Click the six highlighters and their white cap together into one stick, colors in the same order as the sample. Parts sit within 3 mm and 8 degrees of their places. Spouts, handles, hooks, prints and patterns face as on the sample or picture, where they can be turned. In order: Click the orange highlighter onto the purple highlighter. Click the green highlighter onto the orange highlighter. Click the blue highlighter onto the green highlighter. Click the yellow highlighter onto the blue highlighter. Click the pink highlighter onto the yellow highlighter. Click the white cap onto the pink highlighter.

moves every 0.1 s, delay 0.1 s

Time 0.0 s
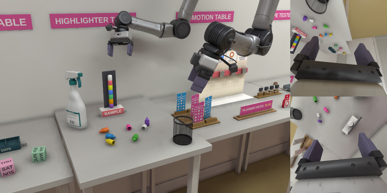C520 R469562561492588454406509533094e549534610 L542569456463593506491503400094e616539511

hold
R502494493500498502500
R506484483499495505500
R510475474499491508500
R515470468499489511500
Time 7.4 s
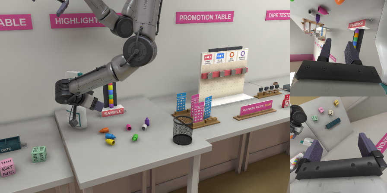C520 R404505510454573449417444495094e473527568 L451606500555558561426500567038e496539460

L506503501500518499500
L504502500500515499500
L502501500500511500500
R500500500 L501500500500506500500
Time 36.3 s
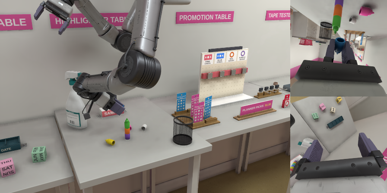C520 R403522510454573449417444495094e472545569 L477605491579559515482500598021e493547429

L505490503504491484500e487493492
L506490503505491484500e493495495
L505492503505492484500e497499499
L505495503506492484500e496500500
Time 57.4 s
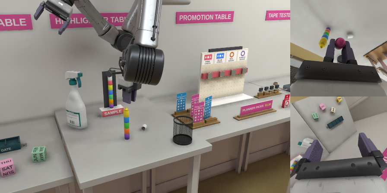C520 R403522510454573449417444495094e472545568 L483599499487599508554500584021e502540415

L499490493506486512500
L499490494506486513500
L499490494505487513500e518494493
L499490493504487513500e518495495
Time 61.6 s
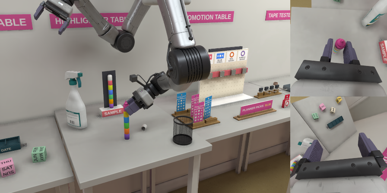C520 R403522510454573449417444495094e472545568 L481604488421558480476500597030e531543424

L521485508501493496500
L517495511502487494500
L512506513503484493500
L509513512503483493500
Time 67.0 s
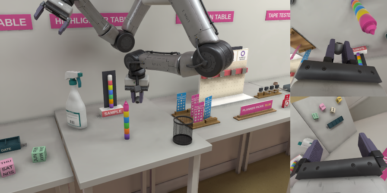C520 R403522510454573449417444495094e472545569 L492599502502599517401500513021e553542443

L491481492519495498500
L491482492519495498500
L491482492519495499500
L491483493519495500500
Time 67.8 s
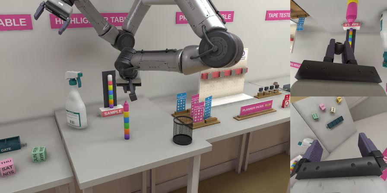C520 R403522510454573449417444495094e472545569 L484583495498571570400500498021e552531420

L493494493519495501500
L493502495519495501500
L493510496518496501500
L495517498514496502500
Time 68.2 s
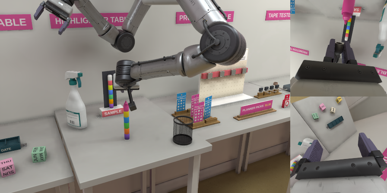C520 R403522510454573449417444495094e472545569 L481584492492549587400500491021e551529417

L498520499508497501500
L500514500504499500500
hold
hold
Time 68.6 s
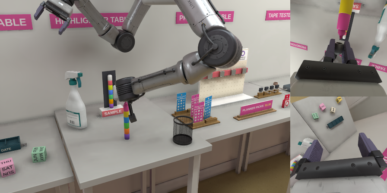C520 R403522510454573449417444495094e472545569 L480589492489542590401500488021e551532420

L501500500
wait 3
L501500500
hold
hold
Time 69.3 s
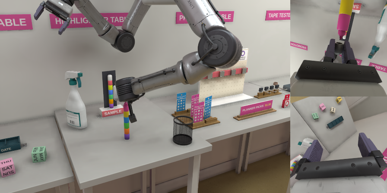C520 R403522510454573449417444495094e472545569 L480589492489542590401500488021e551532420

hold
L500501495
L501502491499500500500
L501504491
L500506494
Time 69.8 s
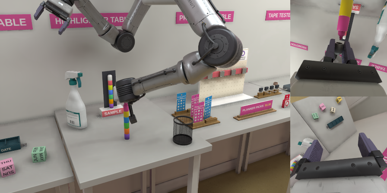C520 R403522510454573449417444495094e472545569 L481590489490543590401500488021e551531419

L500509497
L500512499
L500512501
L500510501
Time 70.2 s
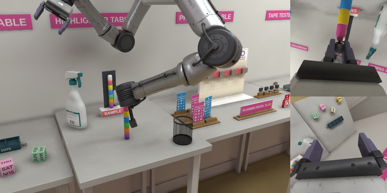C520 R403522510454573449417444495094e472545569 L481594488489543590401500488021e550532421

L500507500
L500506499
L501505500499500501500
L502507500
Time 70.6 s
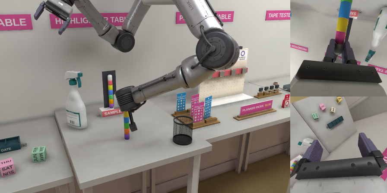C520 R403522510454573449417444495094e472545569 L480597488489542590401500488021e550533422

L502507500497500500500
hold
hold
hold
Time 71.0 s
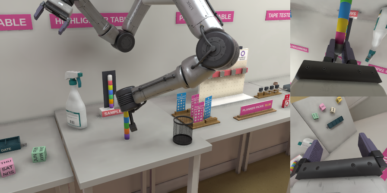C520 R403522510454573449417444495094e473545569 L481597488489543590401499488021e550533422

L501504500499500499500
L500501500500500499510
L500500500500500500509
L500500500499500500500
hold
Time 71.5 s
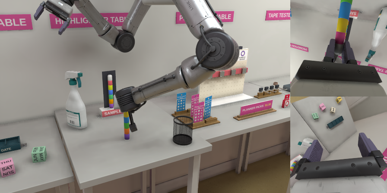C520 R403522510454573449417444495094e472545569 L481597488489542590401500488021e550533422

hold
hold
L500499499500500500516
L501490491
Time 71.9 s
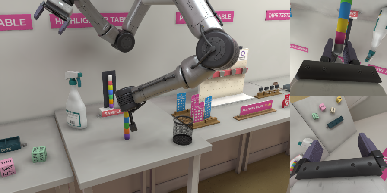C520 R403522510454573449417444495094e472545569 L481597488489543590401500488030e550533421

L502480482
L503470476
L503463477
L502458481e510473479
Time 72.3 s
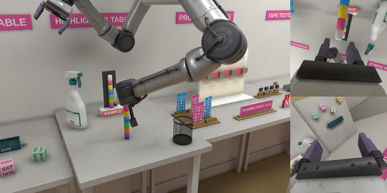C520 R403522510454573449417444495094e472545569 L482585479489543590401500488046e553524413

L501457487
L501463493
L501473497
L500486500
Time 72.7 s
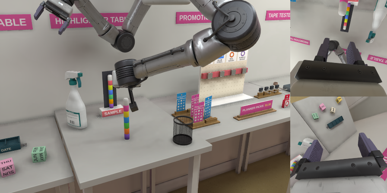C520 R403522510454573449417444495094e472545569 L482569475490543590401500488046e556515406

hold
hold
L500500500
hold
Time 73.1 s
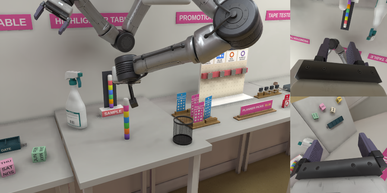C520 R403522510454573449417444495094e472545569 L482568475489543590401500488046e556514406

hold
hold
hold
hold
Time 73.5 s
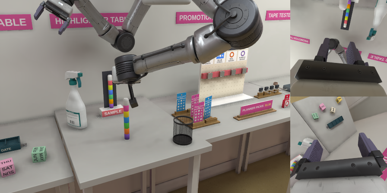C520 R403522510454573449417444495094e472545569 L482568475489543590401500488046e556514406

done
